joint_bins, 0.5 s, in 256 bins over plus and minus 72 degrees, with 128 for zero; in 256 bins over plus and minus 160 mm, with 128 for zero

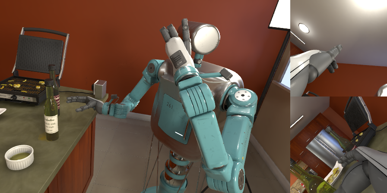R joints 12 31 -32 125 121 82 -18, 504 -306 154, 100 0 7, 0 -100 0, 93, tips 11 -7 124, 21 101 125, 4 101 125. L joints 61 22 -14 109 144 -54 21, 326 94 511, -78 -62 9, -50 53 -69, 0, tips 64 -96 80, 23 -80 105, 5 -84 111. Torso joints 327. Camera 807 479 580, -63 -67 -39, -76 64 14

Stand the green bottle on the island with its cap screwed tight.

done
